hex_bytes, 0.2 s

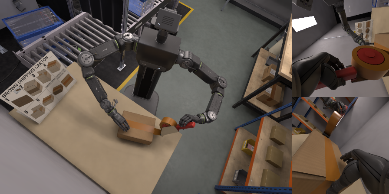R 36 1083 358, 30 92 -24, 72 -39 -58, 81, tips 13 -10 103, 18 88 105, 3 90 105, -11 90 103, -23 88 86. L 386 905 313, -68 37 -64, 71 56 -44, 15, tips 5 -20 104, 21 -47 104, 4 -50 105, -12 -51 104, -26 -53 93. Base. Camera 1972, 16 87 47, 98 -18 0

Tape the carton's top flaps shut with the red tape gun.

81A82A82F8008008000008008008008008008008008008008008008008008008008209337AA8D97CA68AFE38137FD7FD7F88307E17FE7F1813800800800800800800800800800
